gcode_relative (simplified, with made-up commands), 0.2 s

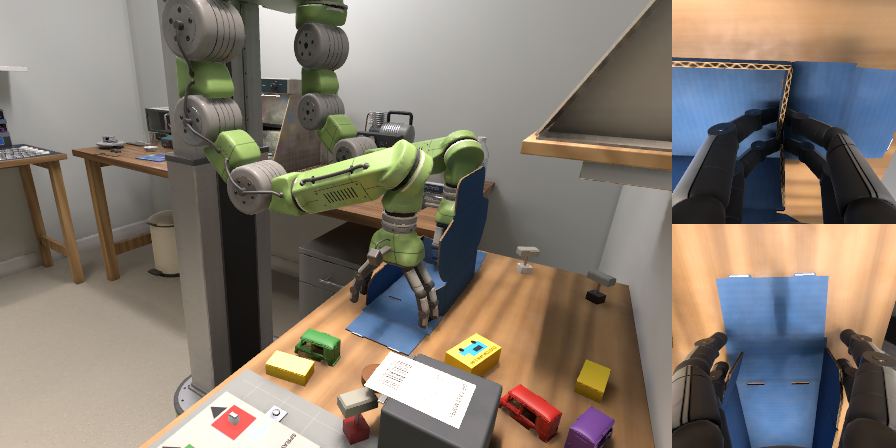R 494 -166 814, 0 0 -100, -100 3 0, 122, tips 18 -69 147, 18 69 148, -18 69 147, -18 -75 146. L 516 109 809, 1 0 -100, 2 100 0, 0, tips 18 2 145, 18 -11 145, -18 -8 144, -18 5 142. Base. Camera 732 -763 1199, -49 80 -34, 85 53 3

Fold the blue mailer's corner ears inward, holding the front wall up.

T1 G91 G1 X1.2 Y3.1 Z-1.7 A0.0 B0.0 C0.0 S104.9
T1 M100 (thumb) 0.0 4.4 -0.3
T1 M100 (index) 0.0 -5.9 -0.2
T1 M100 (middle) 0.0 -6.1 -0.2
